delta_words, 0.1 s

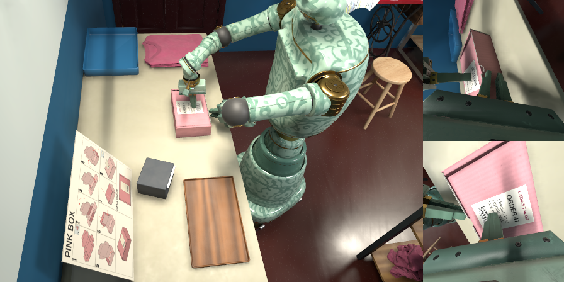R 23 1046 1001, 12 99 -8, -99 12 -2, 0. L 109 1073 983, -63 57 53, 45 82 -35, 12. Base. Camera 1123, 8 79 61, 100 -10 0

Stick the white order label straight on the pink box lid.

R right 22 down 2 away 4 tipright 1 L right 0 tipaway 0 open 1 B500500500
